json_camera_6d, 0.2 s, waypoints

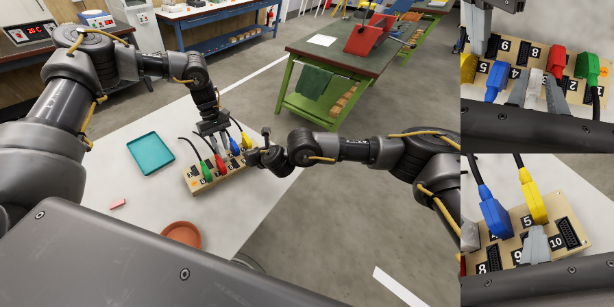R 81 -6 666, -27 -14 95, 93 -28 23, 0. L -33 -19 620, 27 88 40, -86 40 -32, 27. Base. Head 17 52. Camera 575, 0 -62 -78
{"right": {"position": [0.081, -0.006, 0.666], "rotation": [-0.235, -0.951, -0.203, 0.934, -0.278, 0.225], "gripper": 0.000}, "left": {"position": [-0.033, -0.019, 0.620], "rotation": [0.440, 0.259, -0.860, -0.858, 0.404, -0.317], "gripper": 0.027}, "base": [0.000, 0.000, 0.000], "head": [0.301, 0.902]}

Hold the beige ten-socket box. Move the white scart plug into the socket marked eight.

{"right": {"position": [0.083, 0.006, 0.682], "rotation": [-0.246, -0.953, -0.177, 0.932, -0.283, 0.226], "gripper": 0.000}, "left": {"position": [-0.034, -0.007, 0.639], "rotation": [0.442, 0.258, -0.859, -0.857, 0.404, -0.320], "gripper": 0.027}, "base": [0.000, 0.000, 0.000], "head": [0.299, 0.902]}
